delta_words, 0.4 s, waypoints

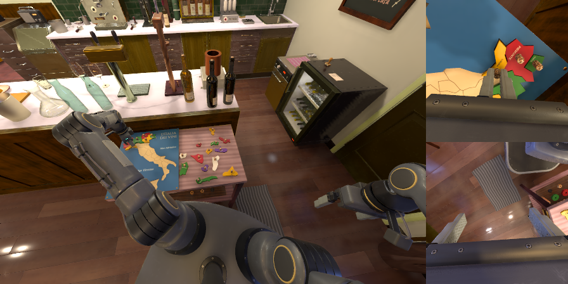R 391 478 89, 0 100 0, -96 0 28, 110. L -507 726 514, 0 100 0, -62 0 78, 10. Base. Camera 766, 0 81 59, 100 0 0

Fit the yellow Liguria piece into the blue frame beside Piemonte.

R right 0 tipaway 0 L left 1 down 3 near 2 tipaway 0 close 4 B500500500
